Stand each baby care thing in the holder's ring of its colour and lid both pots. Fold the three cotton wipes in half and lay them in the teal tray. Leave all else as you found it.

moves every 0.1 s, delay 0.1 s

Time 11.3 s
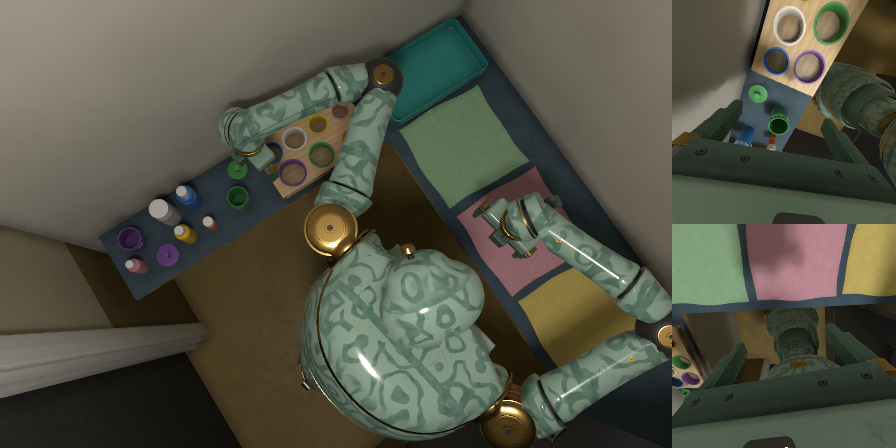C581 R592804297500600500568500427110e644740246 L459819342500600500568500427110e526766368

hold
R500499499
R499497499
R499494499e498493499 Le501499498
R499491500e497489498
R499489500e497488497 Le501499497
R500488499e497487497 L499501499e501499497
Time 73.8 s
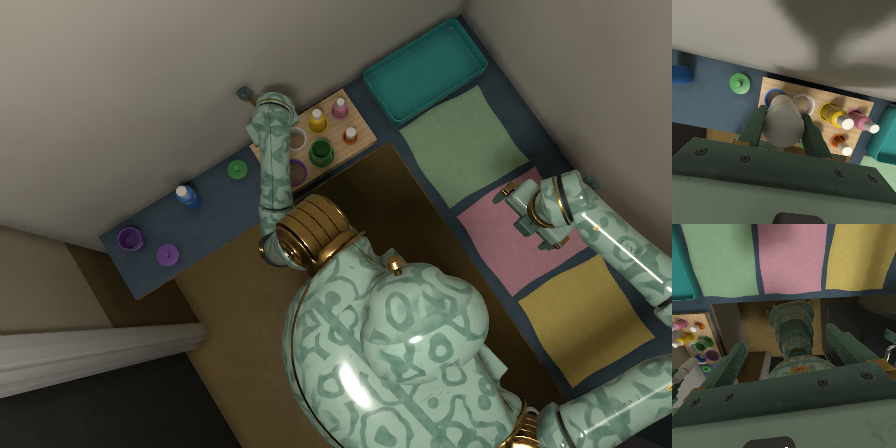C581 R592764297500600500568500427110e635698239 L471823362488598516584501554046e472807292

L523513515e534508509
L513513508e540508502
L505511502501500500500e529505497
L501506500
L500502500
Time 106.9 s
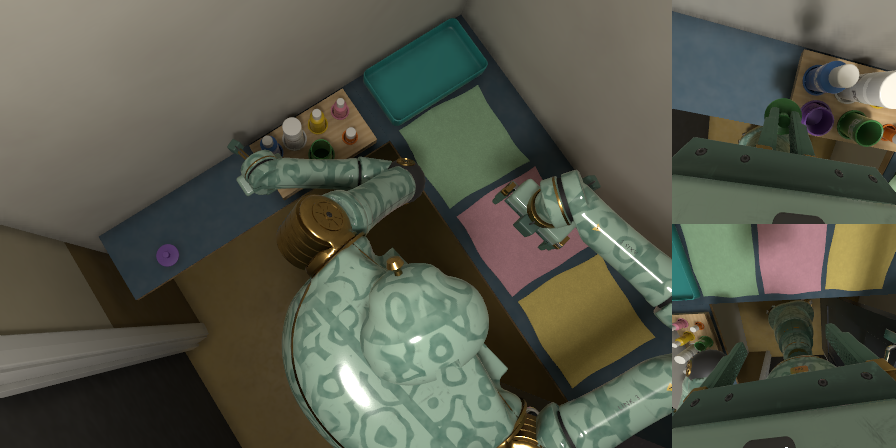C581 R592764297500600500568500427110e635698239 L465834337487597519584500554016e544783320

L539497522e534467492
L537498523e531456503
L537498523e527447511
L537497522e523444512
L537498521e518450506
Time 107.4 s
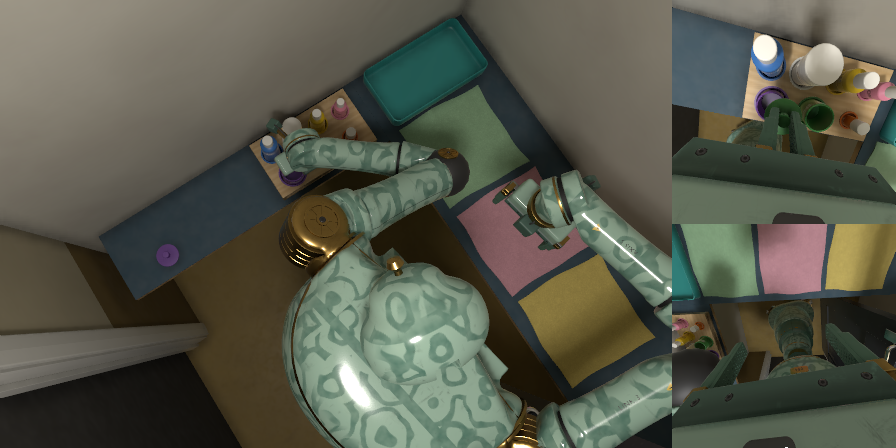C581 R592764297500600500568500427110e635698239 L485833349487597520584500554016e559759322

L531501518e511464501
L523506514e505478501
L512509508e501493501
L504509503e499502501
L501506499
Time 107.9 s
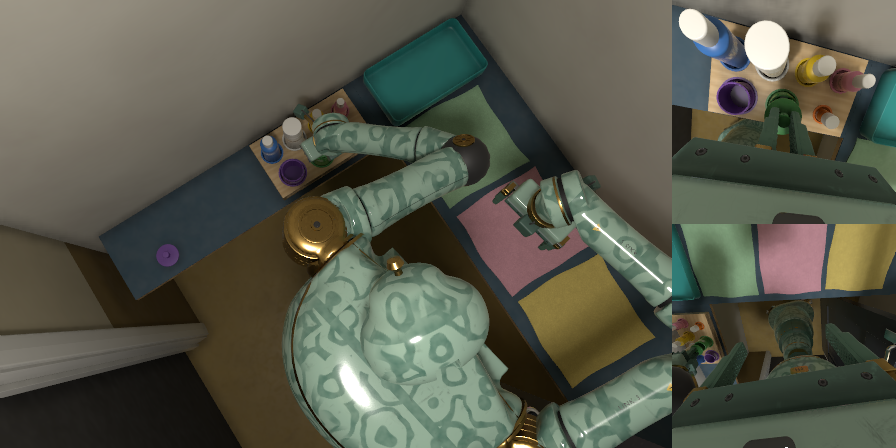C581 R592764297500600500568500427110e635698239 L496836355487597519584500554016e562749322

L500502499
hold
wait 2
L500501500
L500503501
L500503501
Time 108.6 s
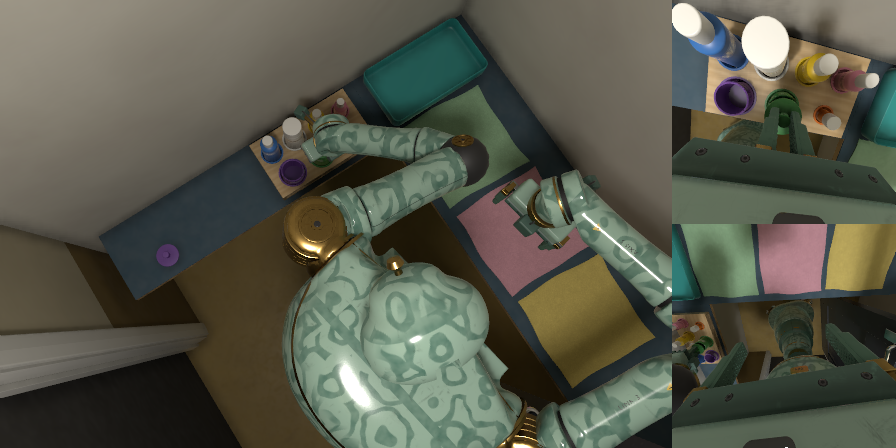C581 R592764297500600500568500427110e635698239 L496837355487597519584500554016e562750322

L500503500
L500503500
L500502500
L499502500
L499502499
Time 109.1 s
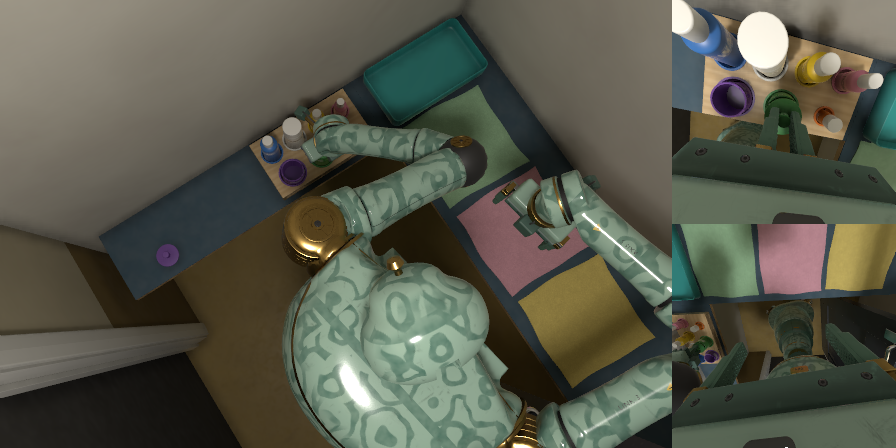C581 R592764297500600500568500427110e635698239 L496839356487597519584500554016e562751322

L500502499
L500503500
L500503500
L500502500
L500502500
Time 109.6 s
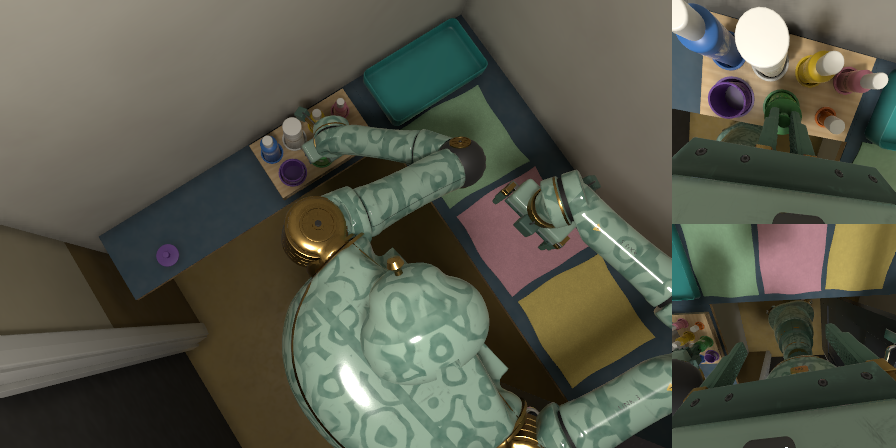C581 R592764297500600500568500427110e635698239 L496841356487597519584500554016e562752322

L500502499
L499502499
L500503500
L500503500
L499499500
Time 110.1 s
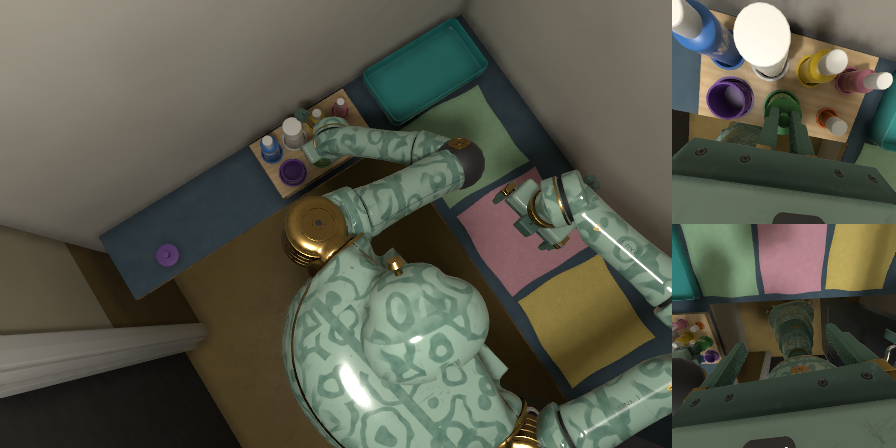C581 R592764296500600500568500427110e635698239 L496842356488597519584500555016e561753322

hold
L500500500
hold
hold
hold
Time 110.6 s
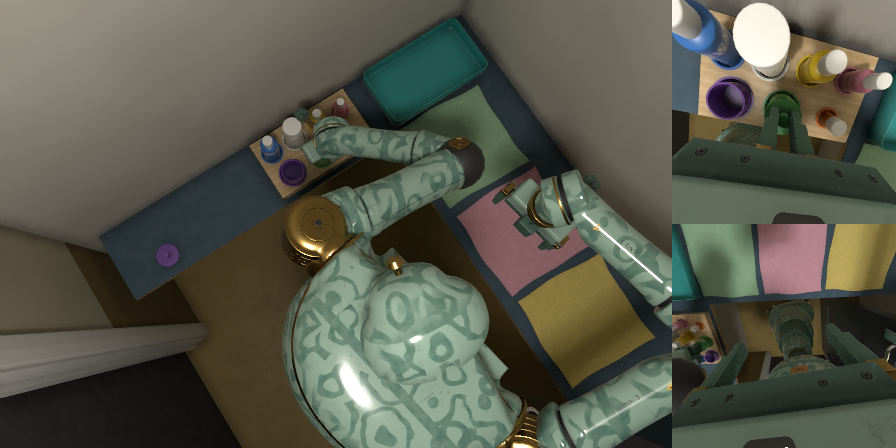C581 R592764297500600500568500427110e635698239 L496842356487597519584500554016e562753322

L500500500
L500503500
L500505500
L500506500
hold
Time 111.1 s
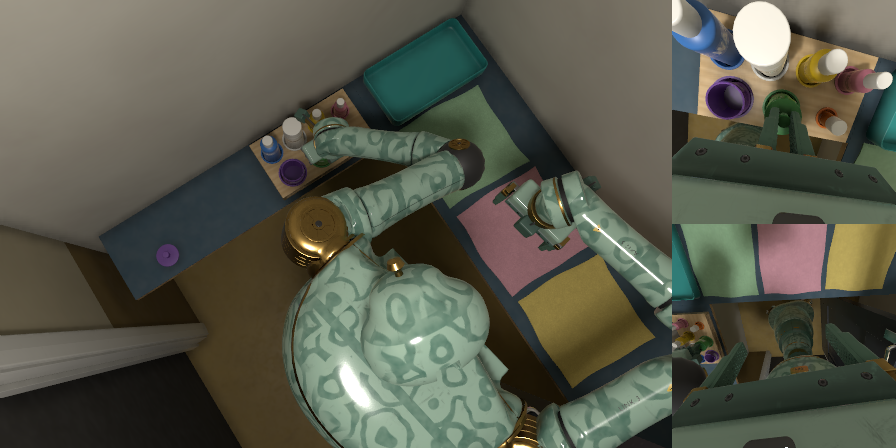C581 R592764296500600500568500427110e635698239 L496842356487597520584500555016e561753322

L500507500
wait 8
L500502500
L500504500
L499503500
L500501500
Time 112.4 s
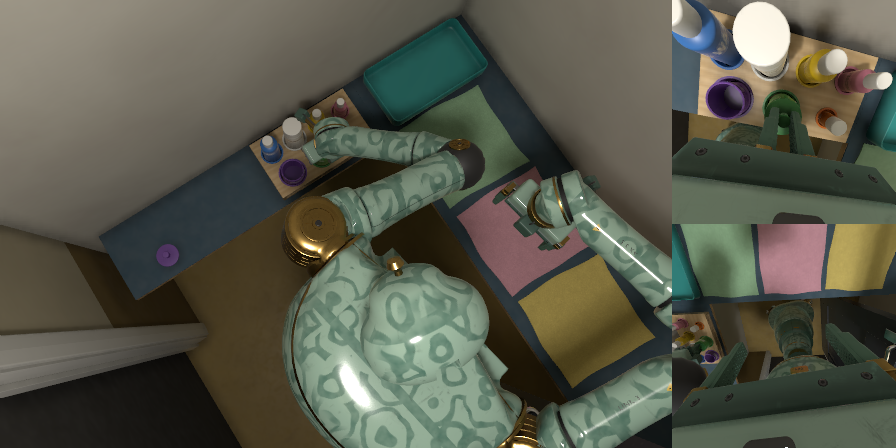C581 R592764297500600500568500427110e635698239 L496842356487597519584500555016e562753322

L500500500
L500499500
hold
hold
hold
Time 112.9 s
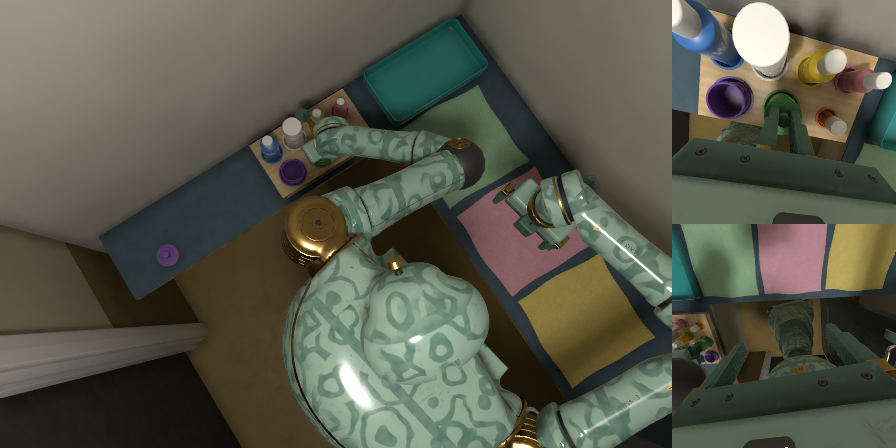C581 R592764297500600500568500427110e635698239 L496841356487597519584500554016e562753322

L499498500
hold
L500497499
L500497499
L500497500
hold
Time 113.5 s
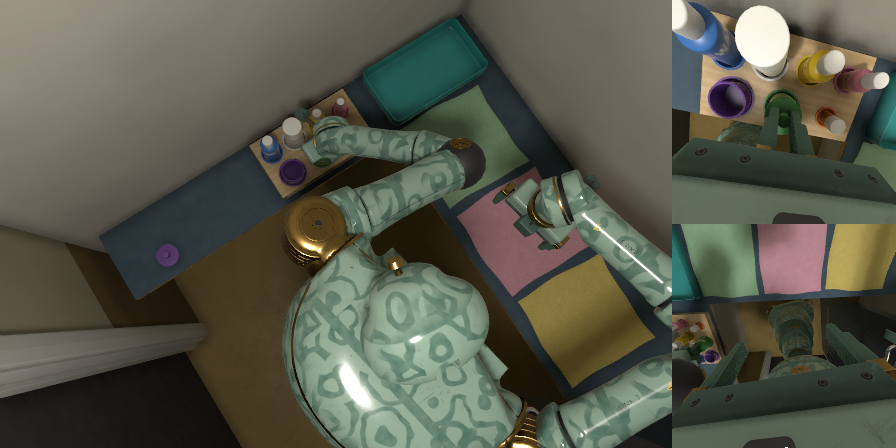C581 R592764297500600500568500427110e635698239 L496840356487597519584500554016e562752322

hold
hold
L500497499
L500494499
L500493500
L500495500
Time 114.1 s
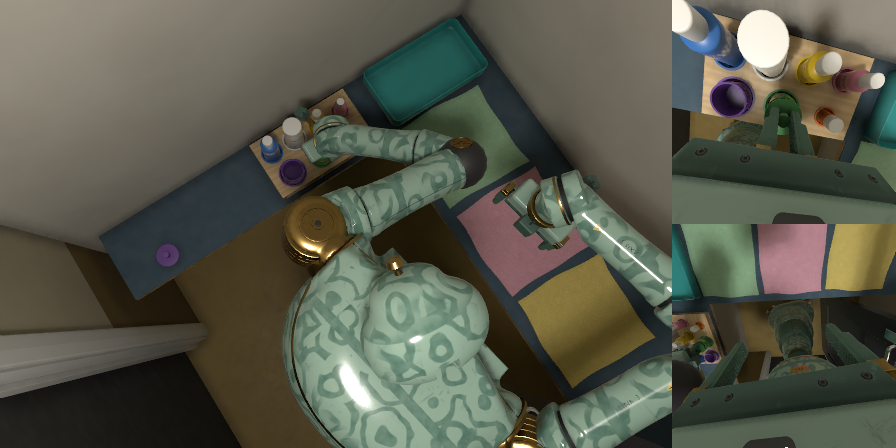C581 R592764297500600500568500427110e635698239 L496838356487597519584500554016e562750322

L500497500
hold
L499502499
L499505499
L500507500
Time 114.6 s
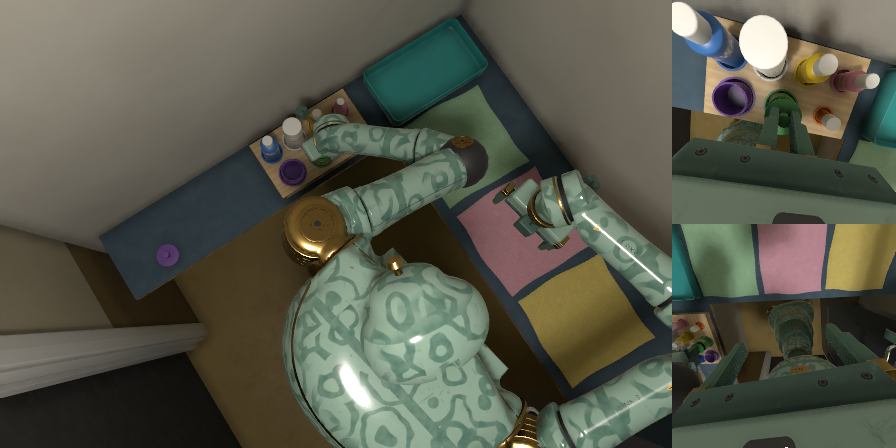C581 R592764297500600500568500427110e635698239 L496838356487597519584500554016e562751322

L500507500
L500505500
L500503500
hold
hold
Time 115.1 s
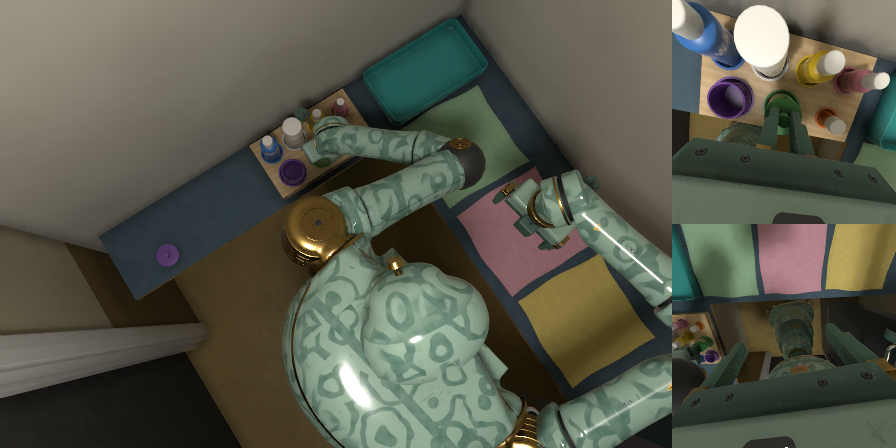C581 R592764297500600500568500427110e635698239 L496841356487597519584500555016e562753322

hold
L500501499
L500504499
L499506500
L499508500
L499510500
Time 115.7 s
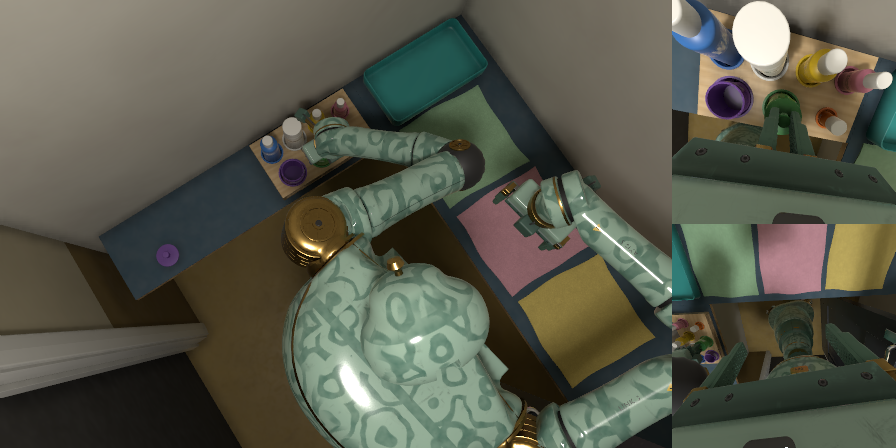C581 R593763296500600500568500427110e635698239 L496842356488597520584500555016e561754322

L499511500
L499512500
L500513500
hold
hold
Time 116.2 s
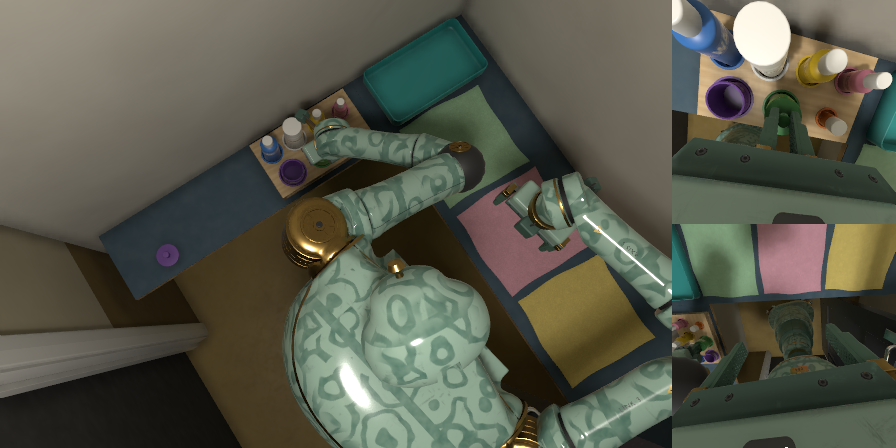C581 R593764296500600500568500427110e635698239 L496842356487597520584500555016e562754321

hold
hold
L499514500
hold
hold
L500513500
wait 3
L500514500
hold
hold
L499504501
L499506500
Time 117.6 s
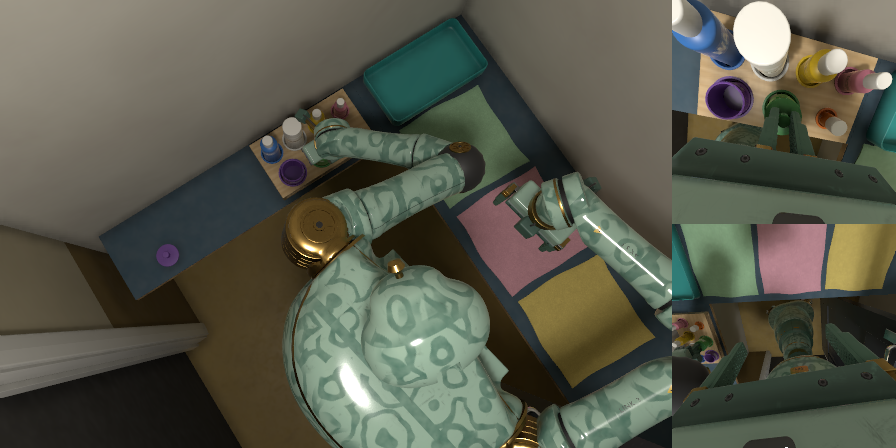C581 R593764296500600500568500427110e635698239 L496842356487597520584500555016e562754321

L499504500
L500501499
L500497500
L500495500
L499495500
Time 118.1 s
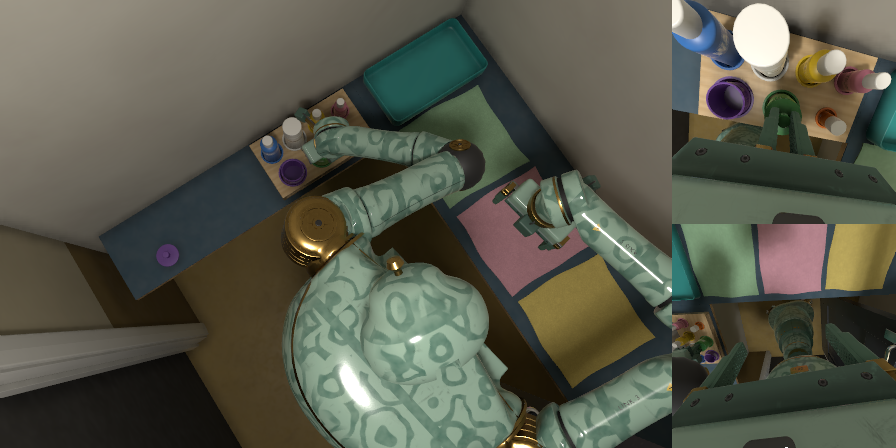C581 R592764297500600500568500427110e635698239 L496841356487597519584500554016e562753321

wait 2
L500500499
hold
L500501499
L500503500
L500503500
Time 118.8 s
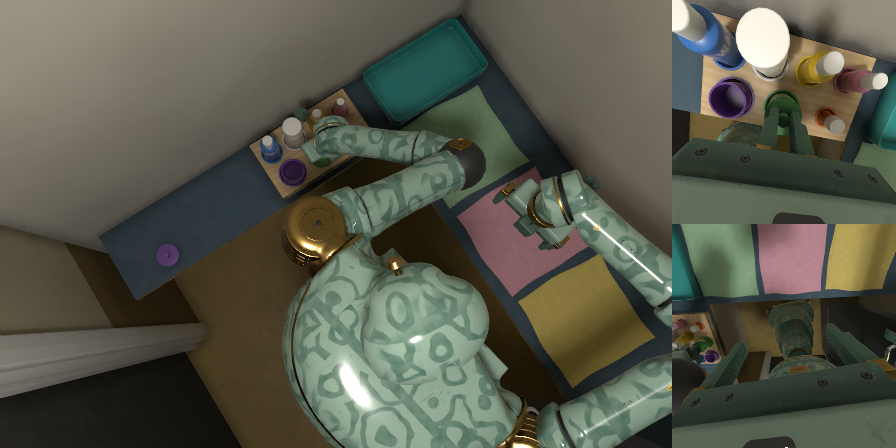C581 R592764297500600500568500427110e635698239 L496840356487597519584500554016e562753321

L500503500
L500503499
L500503499
L500503499
L500504499
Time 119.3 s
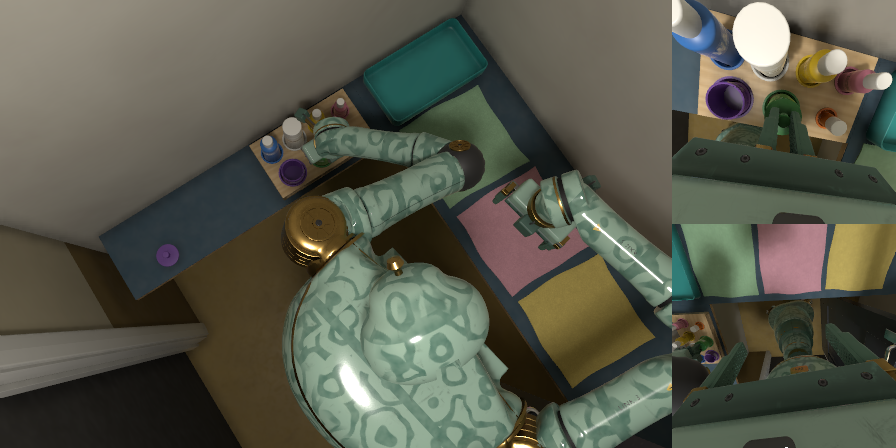C581 R592764297500600500568500427110e635698239 L496842356487597520584500555016e562754321

L500505499
L500506500
L500507500
L500500500
hold
L499500500500500500500
hold
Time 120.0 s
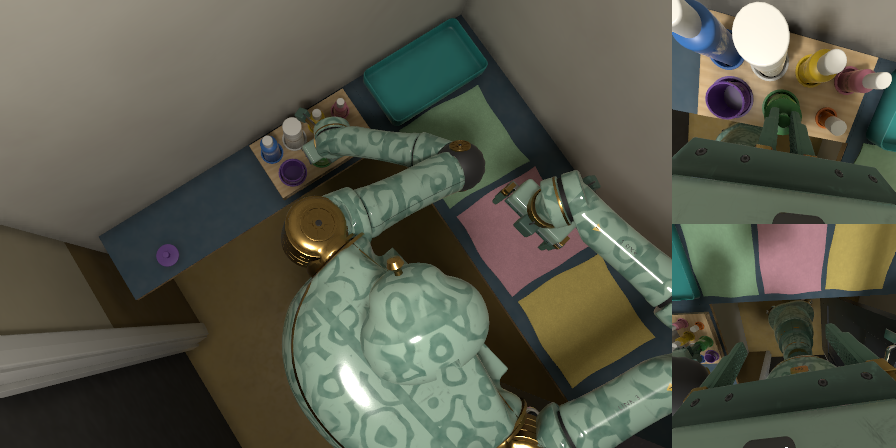C581 R592764297500600500568500427110e635698239 L496842356488597519584500554016e562754321

hold
L500500500
L500500500500500500522
hold
hold
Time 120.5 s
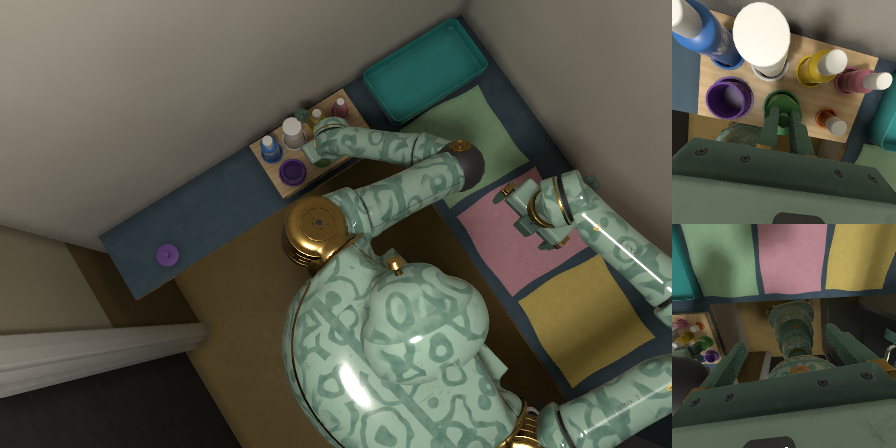C581 R592764297500600500568500427110e635698239 L496842356487597520584500555037e562754321

hold
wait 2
L500496500
L500490499
L499481499
L496476497499500500500
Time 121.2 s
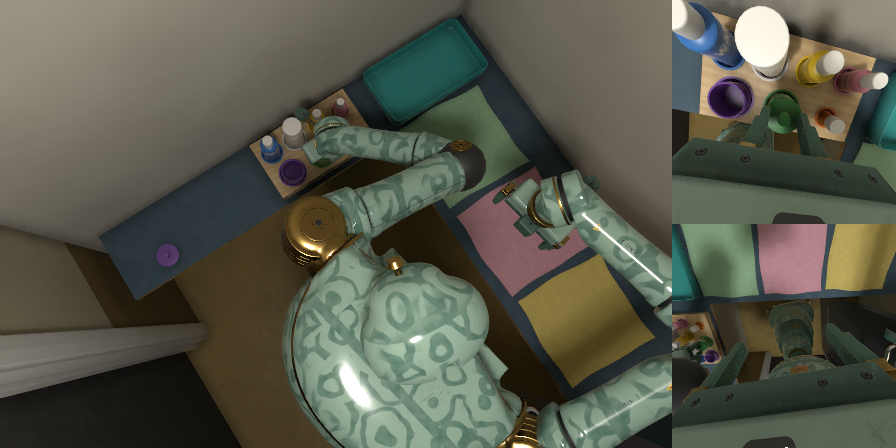C581 R592764297500600500568500427110e635698239 L496839355487597520584500555038e563751321

L482483488
L468493480
L461499475499500499500
L461501474
L460501474e472527523
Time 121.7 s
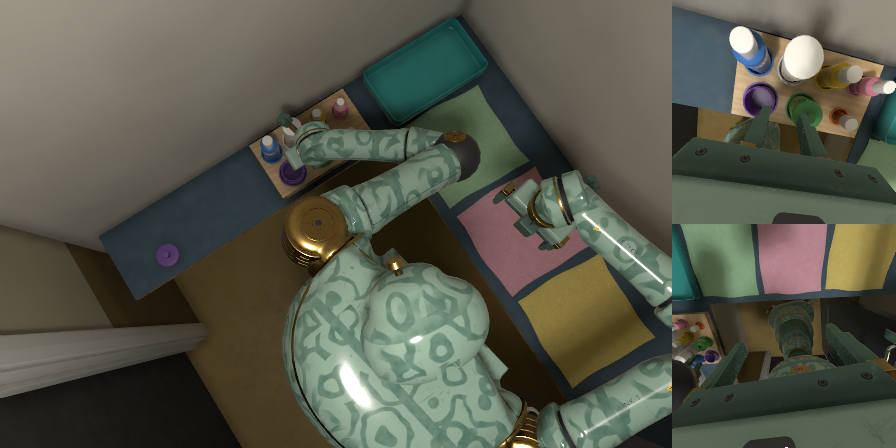C581 R592764297500600500568500427110e635698239 L483833347488598518584500554038e555757329

L461501474499500500503e468527523
L460502473
L460503474
L461504475
L461505475499501499500
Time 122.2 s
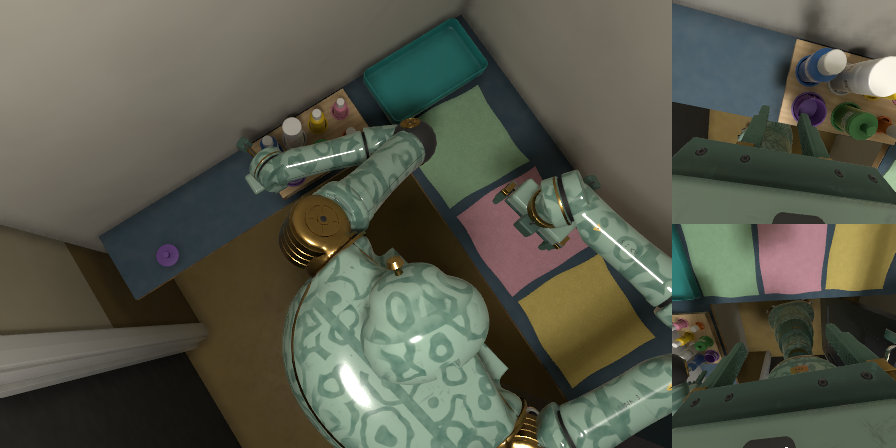C581 R592764297500600500568500427110e635698239 L461834333488598518584500554041e536774339

L461506474
L461508474
L462509475
L462509475
L462510475e457523486
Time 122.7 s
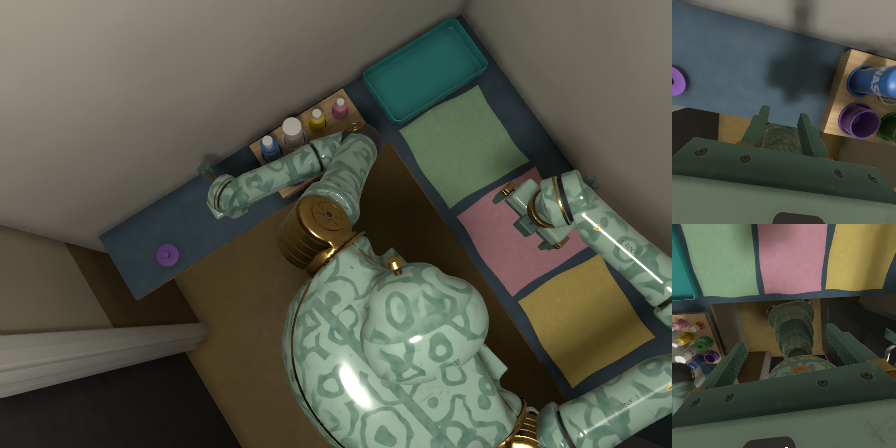C581 R592764297500600500568500427110e635698239 L440839319489598517584500554041e509788339

L462510476e465530470
L462509476e470535454
L462510475e471534446
L462511475e471527444
L462511475e471520447
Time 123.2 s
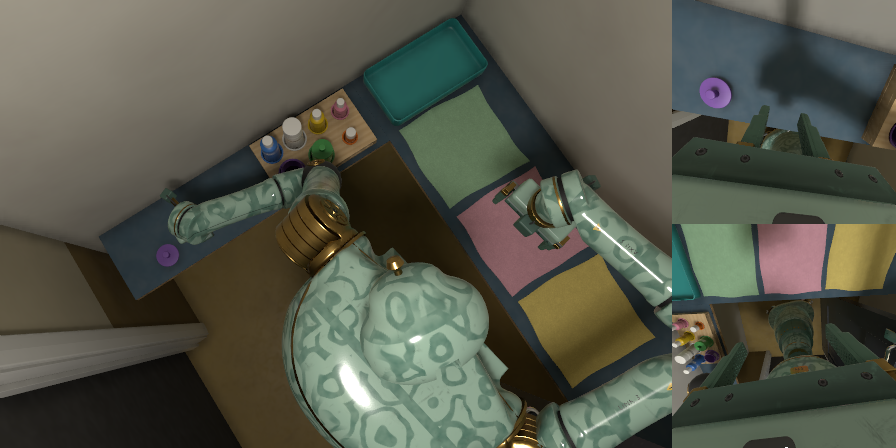C581 R592764297500600500568500427110e635698239 L419844306490598517584500554041e491804315

L463512475e471512451
L465514476e472506457
L470514480e476501470
L476512484e481500478
L484509489e488499487
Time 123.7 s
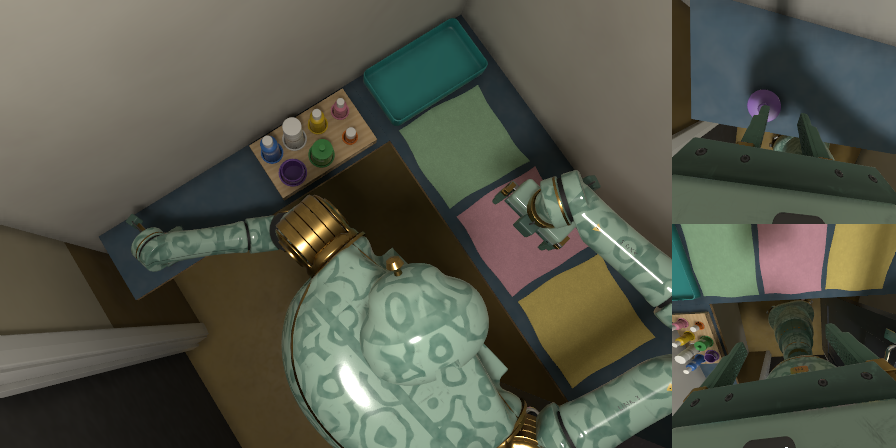C581 R592764296500600500568500427110e635698239 L401851294490598517584499554041e476807295

L491506493e493499495
L496503497
hold
hold
L499503499
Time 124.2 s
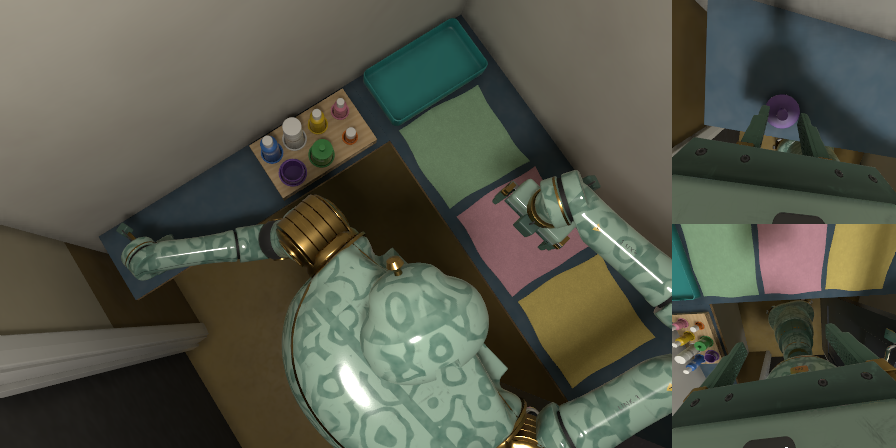C581 R592764297500600500568500427110e635698239 L397853291489598517584500554041e474807294

L499507498500500501500e501500498
L499512498e502501496
L499516498e502501496
L500514499501499500500e501501498
L500509500e501500499
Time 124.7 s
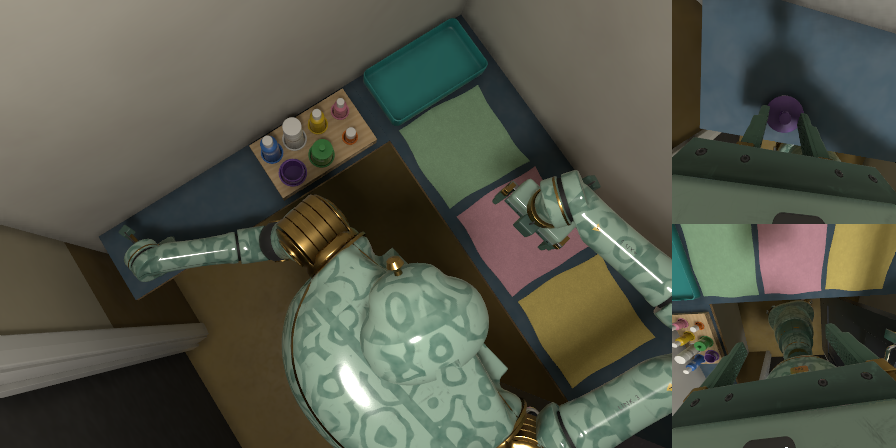C581 R592764297500600500568500427110e635698239 L397859290489598517584500554041e474807292

hold
hold
hold
L500501499500501501460
hold
